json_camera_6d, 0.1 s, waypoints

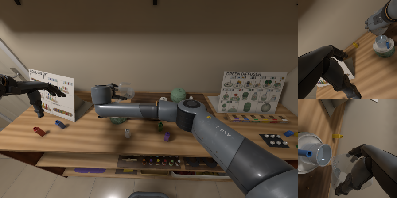R -182 -27 636, 50 14 86, -74 -46 50, 89, tips 17 -4 124, 29 104 123, 6 99 126, -17 100 121. L -417 19 437, -1 73 68, -3 68 -73, 96, tips 17 13 122, 29 -106 123, 6 -107 125, -18 -107 121. Base. Head 2 43. Camera 604, 0 -73 -68
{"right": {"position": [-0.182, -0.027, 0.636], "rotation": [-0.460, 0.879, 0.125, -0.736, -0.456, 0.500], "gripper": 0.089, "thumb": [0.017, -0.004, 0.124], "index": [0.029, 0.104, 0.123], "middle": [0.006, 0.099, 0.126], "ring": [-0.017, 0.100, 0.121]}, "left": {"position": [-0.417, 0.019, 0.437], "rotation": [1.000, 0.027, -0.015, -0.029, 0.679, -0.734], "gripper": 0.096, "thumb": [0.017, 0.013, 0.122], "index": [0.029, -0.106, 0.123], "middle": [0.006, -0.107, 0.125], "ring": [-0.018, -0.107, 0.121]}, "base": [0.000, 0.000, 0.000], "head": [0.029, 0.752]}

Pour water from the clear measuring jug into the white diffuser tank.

{"right": {"position": [-0.175, -0.027, 0.645], "rotation": [-0.571, 0.815, -0.098, -0.738, -0.457, 0.497], "gripper": 0.073, "thumb": [0.017, 0.022, 0.126], "index": [0.032, 0.084, 0.127], "middle": [0.002, 0.085, 0.126], "ring": [-0.017, 0.100, 0.121]}, "left": {"position": [-0.417, 0.019, 0.437], "rotation": [1.000, 0.020, -0.021, -0.029, 0.682, -0.730], "gripper": 0.096, "thumb": [0.017, 0.013, 0.122], "index": [0.029, -0.106, 0.123], "middle": [0.006, -0.107, 0.125], "ring": [-0.018, -0.107, 0.121]}, "base": [0.000, 0.000, -0.001], "head": [0.022, 0.751]}
